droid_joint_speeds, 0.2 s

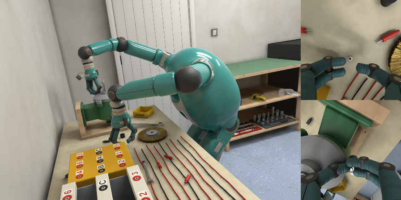R joints 142 43 -107 67 131 -83 104, 582 -55 985, -7 10 -99, 51 -85 -12, 0, tips 0 -9 130, 12 0 127, -12 11 131. L joints 102 84 -77 106 -85 80 -111, 501 308 830, 0 0 -100, -91 -40 0, 18, tips 0 18 129, 12 -17 131, -12 -17 131. Torso joints 376. Base. Camera 578 1176 1282, -23 -93 -29, -96 27 -12

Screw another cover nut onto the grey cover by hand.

[0.19, -0.04, -0.40, 0.00, 0.32, 0.16, 1.83, 1.00, 0.000, 0.006, -0.004, 0.000, 0.000, 0.000, 0.000, -0.005, 0.000, 0.00, 0.00, 0.00, 0.00, 0.00, 0.00, 0.00, 0.86, 0.000, 0.000, 0.000, 0.000, 0.000, 0.000, 0.000, 0.000, 0.000, -0.001, 0.000, 0.000, 0.00]
